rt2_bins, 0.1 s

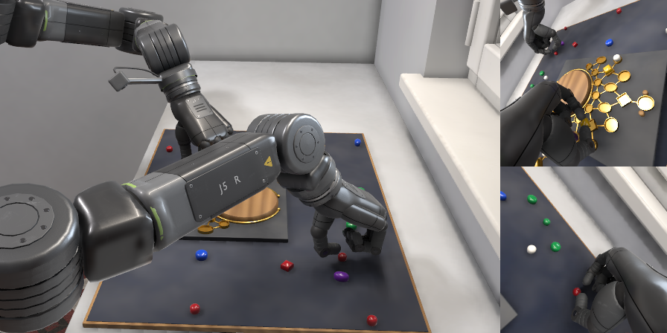R 668 -94 19, 0 -1 -100, 94 34 0, 6, tips 18 32 106, 18 62 108, 7 44 74, -10 41 66, -21 39 60. L 443 91 30, 0 0 -100, -71 71 0, 3, tips 18 -34 106, 19 -58 108, 7 -45 62, -10 -42 56, -22 -42 51. Base. Camera 556 -702 491, -3 88 -48, 100 4 1

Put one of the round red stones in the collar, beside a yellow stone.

0 128 129 123 128 128 128 240 128 128 128 128 128 128 128 128 128 128 128 128 128 128 128 128 127 124 128 128 126 255 128 128 128 128 128 128 128 128 128 128 128 128 128 128 128 128 128 128
